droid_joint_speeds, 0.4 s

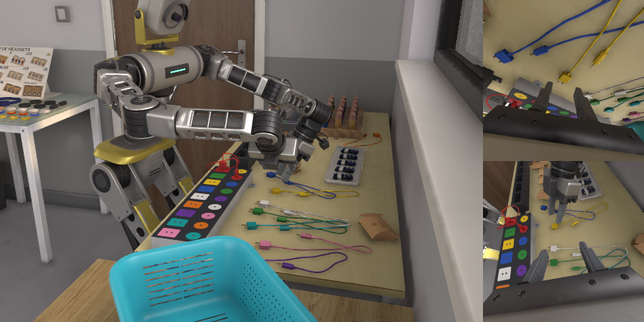R joints 80 35 -78 55 -53 87 -87, 542 -155 900, -19 71 -68, 97 26 0, 60. L joints 70 11 -71 59 -86 93 89, 478 8 808, -35 -32 -88, 69 -73 0, 42. Torso joints 330. Base. Camera 1025 -1172 1320, -47 81 -34, 86 50 0

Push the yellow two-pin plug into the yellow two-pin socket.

[0.00, 0.00, 0.00, 0.00, 0.00, 0.00, 0.00, 0.45, -0.18, -0.13, 0.08, -0.44, 0.20, 0.01, -0.37, 0.62, 0.000, 0.000, 0.000, 0.000]
